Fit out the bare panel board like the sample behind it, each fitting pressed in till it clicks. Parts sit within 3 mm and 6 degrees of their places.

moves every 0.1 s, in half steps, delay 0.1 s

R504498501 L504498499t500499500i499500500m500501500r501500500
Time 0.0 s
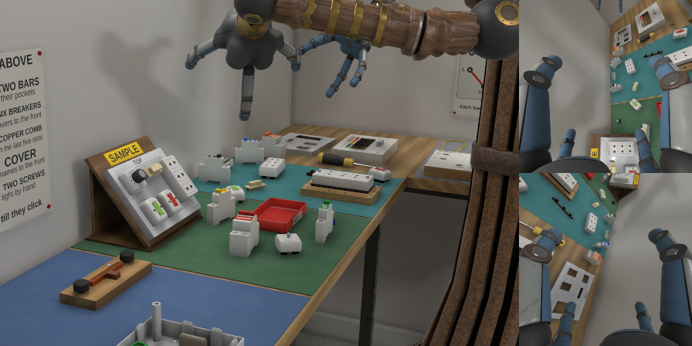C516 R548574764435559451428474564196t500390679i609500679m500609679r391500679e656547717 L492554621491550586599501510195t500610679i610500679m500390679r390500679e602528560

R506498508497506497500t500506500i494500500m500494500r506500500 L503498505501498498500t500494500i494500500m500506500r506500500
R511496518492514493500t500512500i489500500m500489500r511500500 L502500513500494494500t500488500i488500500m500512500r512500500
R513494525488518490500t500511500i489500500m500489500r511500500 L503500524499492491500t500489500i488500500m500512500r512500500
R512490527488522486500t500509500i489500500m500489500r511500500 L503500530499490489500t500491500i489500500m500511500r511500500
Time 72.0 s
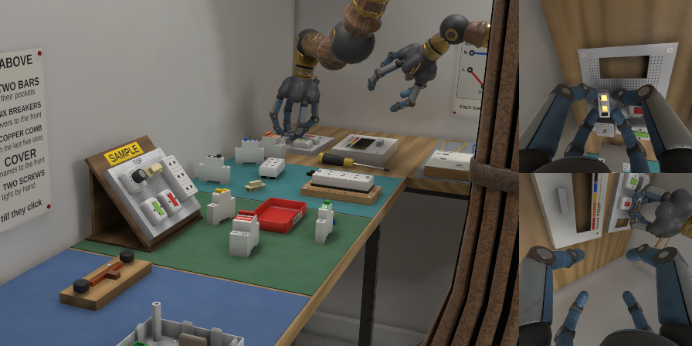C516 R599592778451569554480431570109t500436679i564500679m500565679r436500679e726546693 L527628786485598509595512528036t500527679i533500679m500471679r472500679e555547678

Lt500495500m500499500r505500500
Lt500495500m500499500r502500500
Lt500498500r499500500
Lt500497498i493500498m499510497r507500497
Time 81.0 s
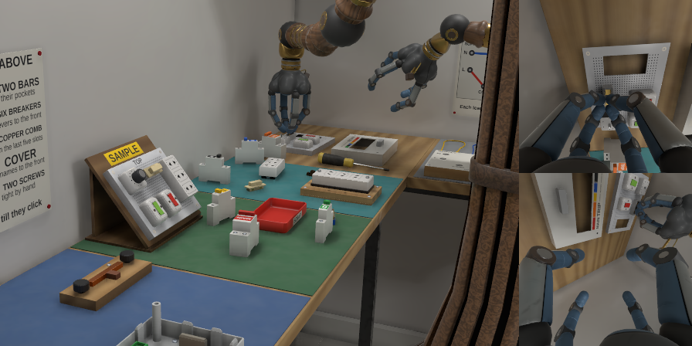C516 R599592778451569554480431570109t500436679i564500679m500565679r436500679e726546693 L524624788500600500596500527008t500514679i514500679m500486679r486500679e550538688

L501490496
L501474496
L497456491504500501500
L492442481511500504500
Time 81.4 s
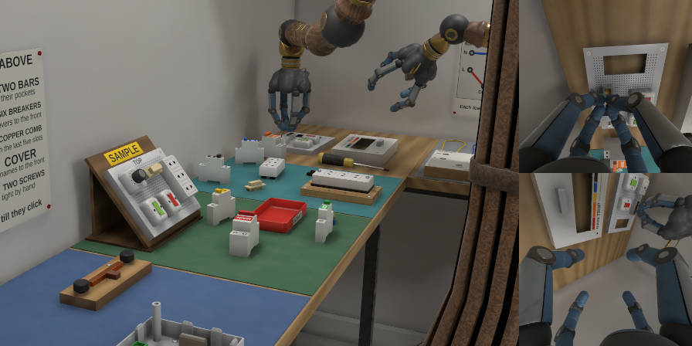C516 R599592778451569553480431570109t500436679i564500679m500565679r436500679e726546693 L524620788499600501596500527008t500514679i514500679m500486679r486500679e550539686

L487440462517500505500t500505500i505500500m500495500r495500500e502550429
L480452445522500509500t500511500i510500500m500490500r490500500e508558408
L473464433524500512500t500514500i514500500m500486500r486500500
L471472428525500512500t500510500
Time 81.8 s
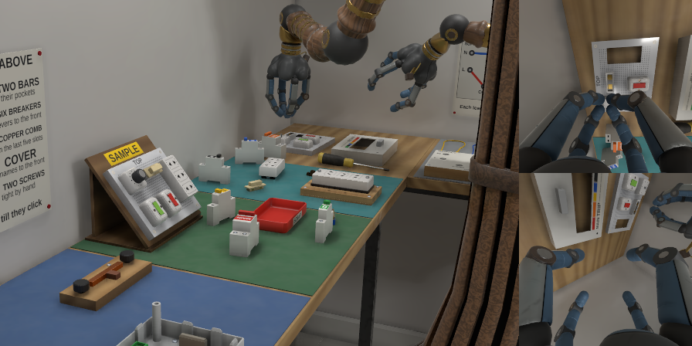C516 R599592778451569553480431570109t500436679i564500679m500565679r436500679e726545693 L520609780494599515596502527020t500521679i519500678m500481679r481500678e553552666

L468482423527500515500
L466494416528498517500
L463498411530498518500
L461500406529498522500
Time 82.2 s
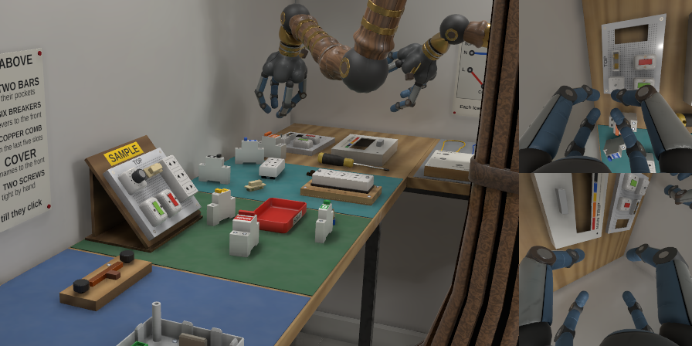C516 R599592778451569553480431570109t500436679i564500679m500565679r436500679e726545693 L513605764483592535596507529036t500528679i528500679m500472679r472500679e566563641

L458502401528498526500
L459504399529496528500
L455504391526494531500
L449502377523494534500
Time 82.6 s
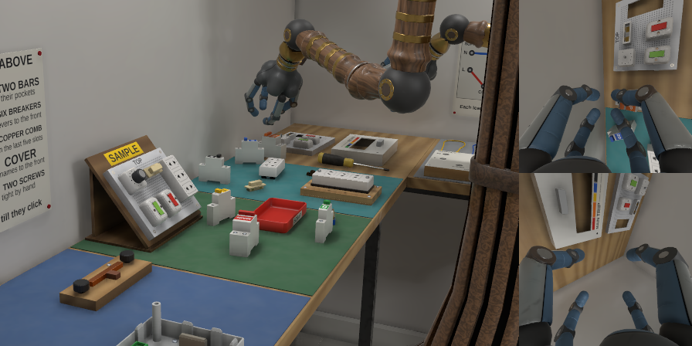C516 R599592778451569553480431570109t500436679i564500679m500565679r436500679e726545693 L503605744467578553593517533037t500528679i528500679m500472679r472500679e586566618

L442502366516492535500
L438502358503490530500
L435502355490488524500
L434500357482486517500
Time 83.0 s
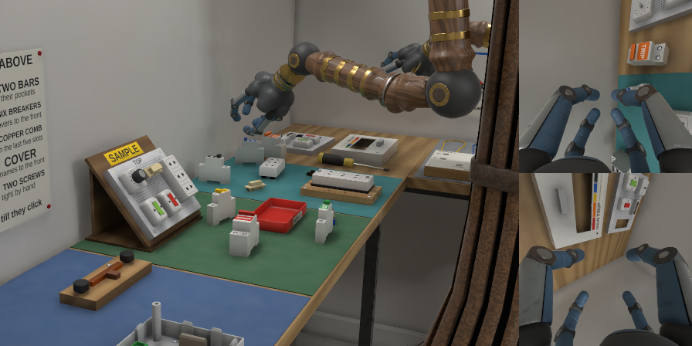C516 R599592778451569554480431570109t500436679i564500679m500565679r436500679e726546693 L490605715448565555585535539037t500528679i528500679m500472679r472500679e602562602

L434500357473488506500
L432498359461488492500
L431500362455490475500
L431504369455492463500
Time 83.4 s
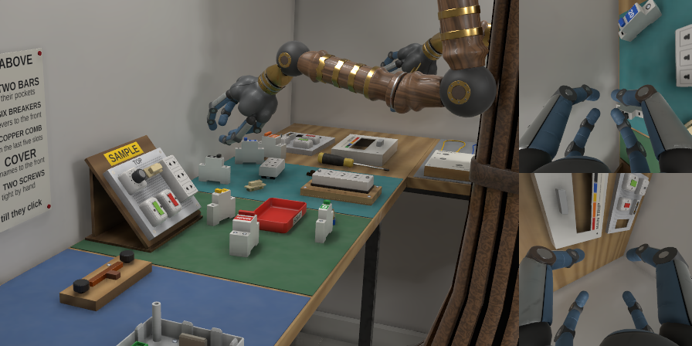C516 R599591778451569554480431570109t500436679i564500679m500565679r436500679e726546693 L475605683444575535582544536037t500528679i528500679m500472679r472500679e599563604

L433516374460492456500
L436538377465494451500
L440558384472496451500
L450566400479498455500
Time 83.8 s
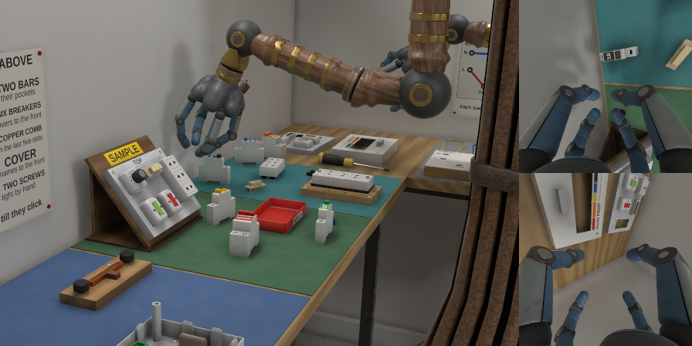C516 R599592778451569554480431570109t500436679i564500679m500565679r436500679e726546693 L462612655471595510592525530037t500528679i528500679m500472679r472500679e576566619

L460564420485498462500
L472552443490500472500
L484538464493500481500
L492520479495498488500
